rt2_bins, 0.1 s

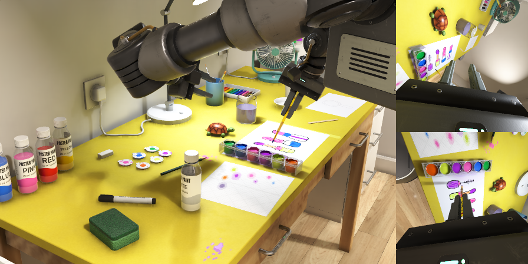R 453 -80 132, 29 17 -94, 81 47 34, 6. L 626 54 178, 5 -88 -47, 27 -44 86, 33. Camera -398 806 591, 75 -53 -40, -57 -82 1

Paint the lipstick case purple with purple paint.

0 136 111 124 128 128 124 254 128 128 128 128 128 128 179
